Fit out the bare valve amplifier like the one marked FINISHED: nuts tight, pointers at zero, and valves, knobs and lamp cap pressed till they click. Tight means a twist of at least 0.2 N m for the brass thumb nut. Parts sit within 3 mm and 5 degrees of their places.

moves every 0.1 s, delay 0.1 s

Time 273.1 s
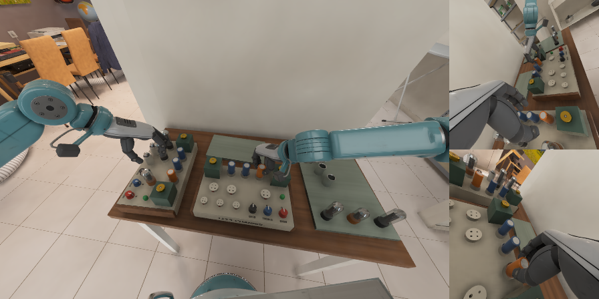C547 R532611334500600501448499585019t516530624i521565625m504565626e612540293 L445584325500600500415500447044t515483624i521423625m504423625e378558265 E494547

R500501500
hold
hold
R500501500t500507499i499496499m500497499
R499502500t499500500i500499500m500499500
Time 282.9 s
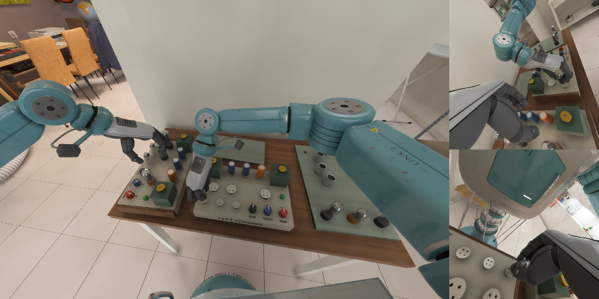C547 R482610309501600500458500409012t515532624i522559625m504560625e555548314 L445584326499600500415500447044t515483624i521423625m504423625e378558265 E494547

hold
hold
R501500500501500502500
R502502500502500503500
R502503499502500504500
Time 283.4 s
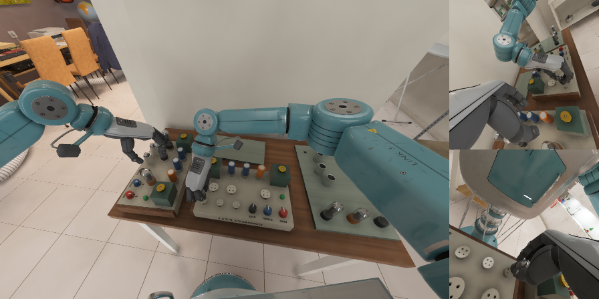C547 R482610309499600501459500409012t515532624i522559625m504560625e556548314 L445584325500600500415500447044t515483624i521423625m504423625e378558265 E494547

R502504499502501504500
R501505500
R501505500501500501500
R500504500
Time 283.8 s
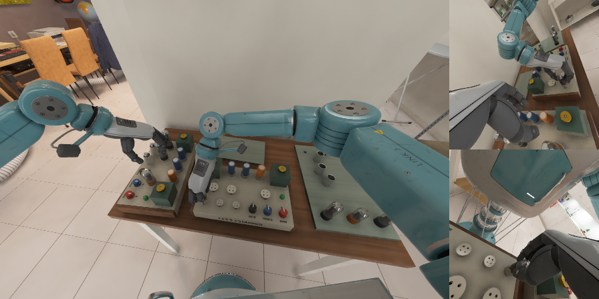C547 R482611309495600503458500409012t515532624i522559625m504560625e559549314 L445584325500600500415500447044t515483624i521423625m504423625e378558265 E494547

R500502500
hold
R500501500
hold
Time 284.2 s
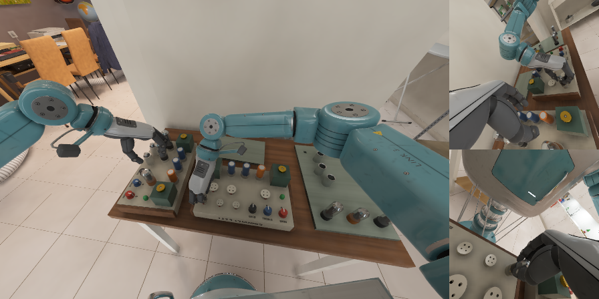C547 R482612309494600503458501409011t516533624i522558625m504560625e559550314 L445584325500600500415500447044t515483624i521423625m504423625e378558265 E494547

hold
R501502500
R501504500
R501506500
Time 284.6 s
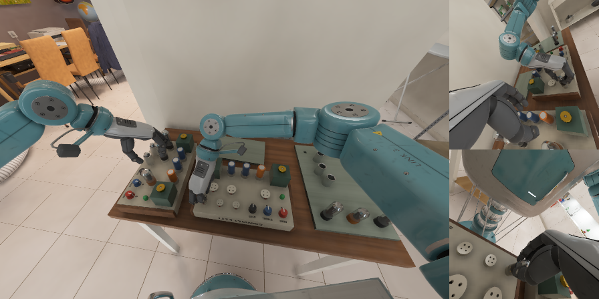C547 R483612309494600503458501409011t516533624i522558625m504560625e559550314 L445584326500600500415500447044t515483624i521423625m504423625e378558265 E494547

R501508500500500501500
R501510500
R502511500
R501510500500499500500
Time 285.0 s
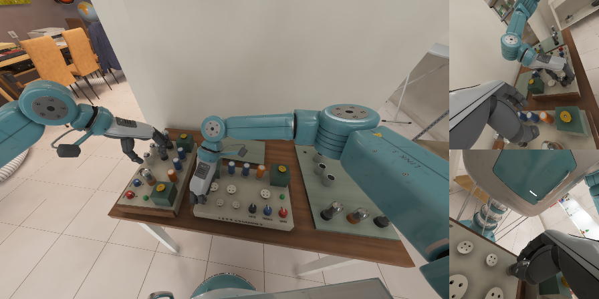C547 R482614309493600503458500409010t517533624i522558625m504559624e559552314 L445584326500600500415500447044t515483624i521423625m504423625e378558265 E494547

R501510500t499517494m500492497
hold
R501508500
R501506500500500500500
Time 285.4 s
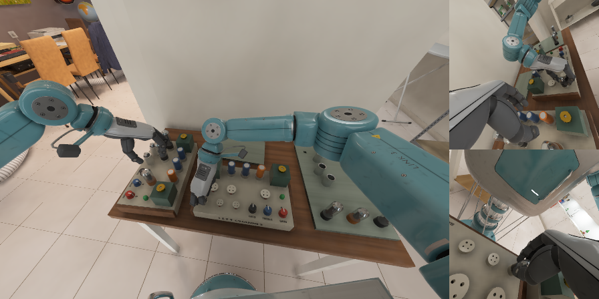C547 R483615309492600503459500409010t517533624i522557625m504559624e560552313 L445584326500600500415500447044t515483624i521423625m504423625e378558265 E494547

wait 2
R500503500
R500501500t499512496i499493498m501494498
Rt500504499i500498499m500498499
Rt500499500i500501500m500501500
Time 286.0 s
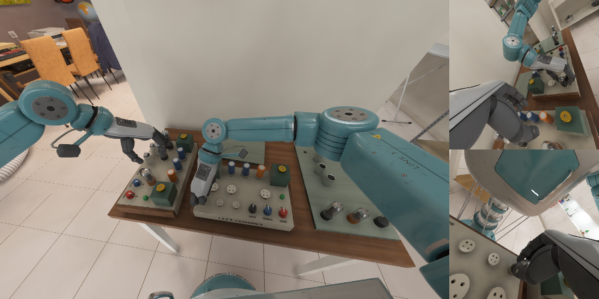C547 R483615309492600503459500409011t517533624i521558625m504560624e560552313 L445584325500600500415500447044t515483624i521423625m504423625e378558265 E494547

R500501499t500499500
Rt500498500i500502500m500502500
Rt500498500i500503500m500502500
Rt500495500i500508500m500506500
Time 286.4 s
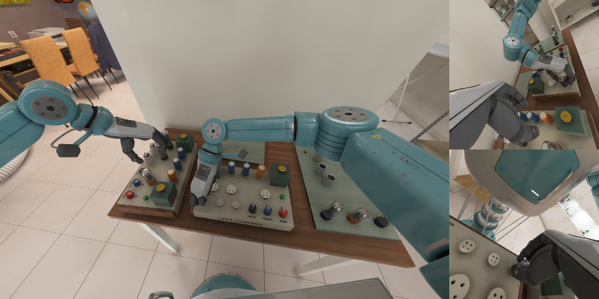C547 R483615309493600504459500409015t517531624i522559625m503561624e560552313 L445584325500600500415500447044t515483624i521423625m504423625e378558265 E494547

Rt499492500i500509501m500507501
Rt499494500
Rt499497500m501503500
Rm501502500
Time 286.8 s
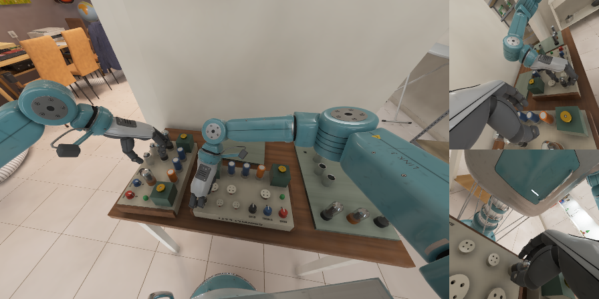C547 R483615309492600503459500409030t516524624i522568626m503568625e560552313 L445584325500600500415500447044t515483624i521423625m504423625e378558265 E494547

Ri499501500
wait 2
R500499501
R500494501e499493501
R500487500t499499500i500502500m500502500
R501477500499501500500
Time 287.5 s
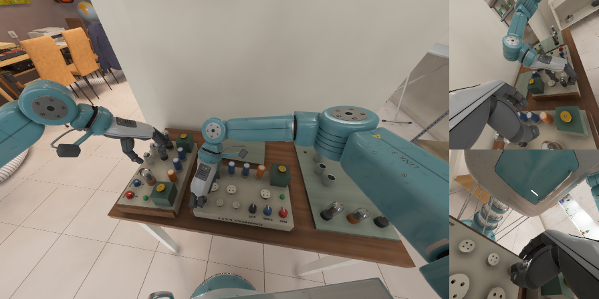C547 R483614309492600504459500409031t516524624i521569626m504570625e560551313 L445584325500600500415500447044t515483624i521423625m504423625e378558265 E494547

R503470502499502500500m500501500
R510473505499506500500
R517480508499511500500
R524489511499515500500e533490497
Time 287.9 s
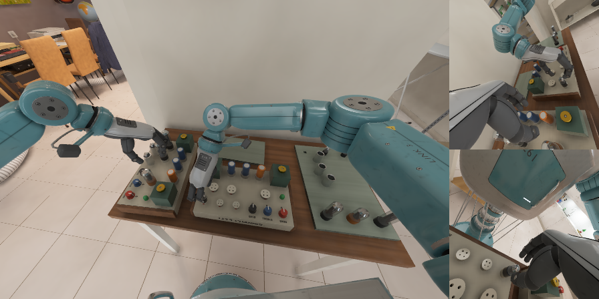C547 R486603310493600503453499412033t515523624i521571626m504571625e567545314 L445585326500600500415500447044t515483624i521423625m504423625e378558265 E494547

R528495514499518500500e536492495
R530498514498519500500e538496492
R530498514498519500500e537497490
R530499515498519500500e536497488
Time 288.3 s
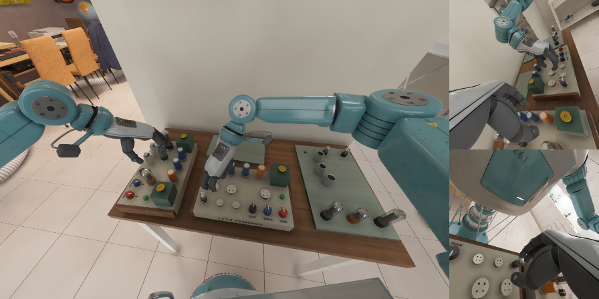C547 R497600316493600503432497427033t515523624i521571626m504571625e582542311 L445584325500600500415500447044t515483624i521423625m504423625e378558264 E494547

R530499515498519500500
R530498514499519500500
R530498514499519500500
R530498514498519500500
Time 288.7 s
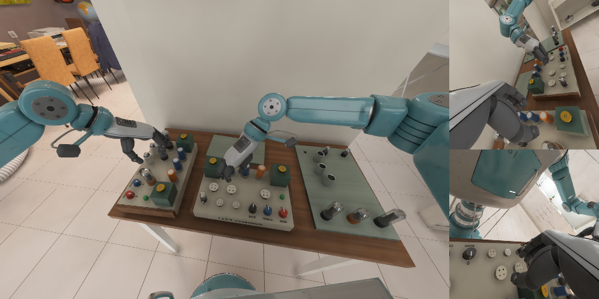C547 R508600321494600503416496446033t515523624i521571626m504571625e593542306 L445584325500600500415500447044t515483624i521423625m504423625e378558264 E494547

R530498515498519500500
R529498514499518499500e524494483
R529498514499519499500e522493483
R530498515499519500500e523495481
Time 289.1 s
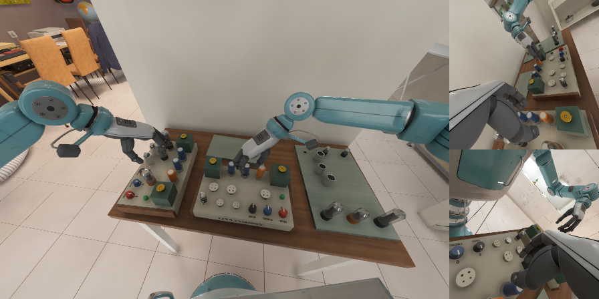C547 R521599327495600502404496471033t515523624i521571626m504571625e605541299 L445584326500600500415500447044t515483624i521423625m504423625e378558264 E494547

R530499514499519500500e521497481
R530499514499519500500e518497482
R530499514499519500500
R530499514499519499500
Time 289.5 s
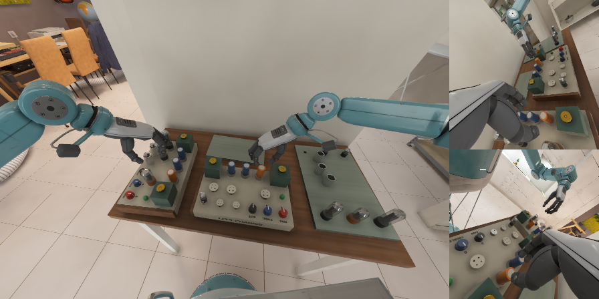C547 R533598333495600502400495499033t515523624i521571626m504571625e614539291 L445584326500600500415500447044t515483624i521423625m504423625e378558264 E494547

R530500515499519499500
R530502515499519500500
R530503514499519500500
R530505514499519499500
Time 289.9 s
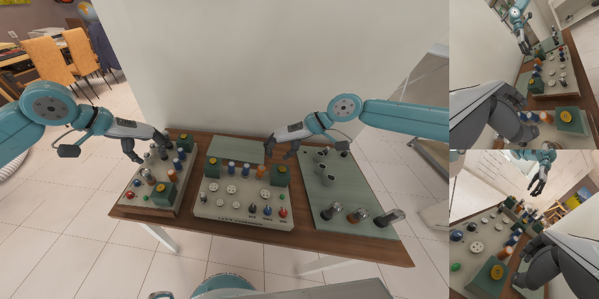C547 R548599340496600501405496530033t515523624i521571626m504571625e621539282 L445585326500600500415500447044t515483624i521423625m504423625e378558265 E494547

R530507515499519499500
R530508515500519500500
R529508514500519500500
R530508514499519499500e506498490
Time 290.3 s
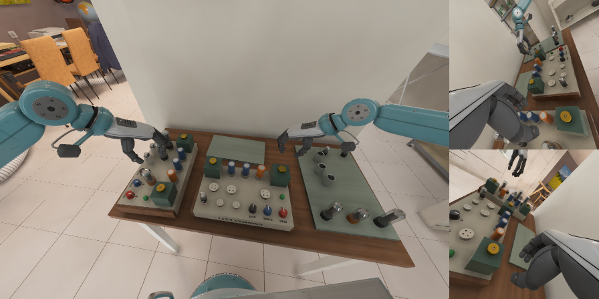C547 R559601346497600501415497552033t515523624i521571626m504571625e624540278 L445585326500600500415500447044t515483624i521423625m504423625e378558265 E494547

R530508514499519499500e504497493
R530507514500519499500
R530508514500519499500
R530508514500519500500
